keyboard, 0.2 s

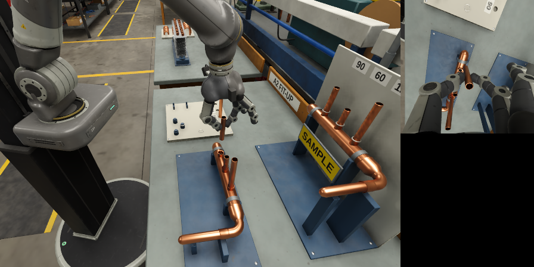R 65 402 509, 9 100 5, 92 -10 39, 8, tips 0 -16 175, 30 95 176, 0 16 177, -30 94 176. Camera 587, -1 66 75, 100 1 0

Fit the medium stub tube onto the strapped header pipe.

> a3 s20 x8
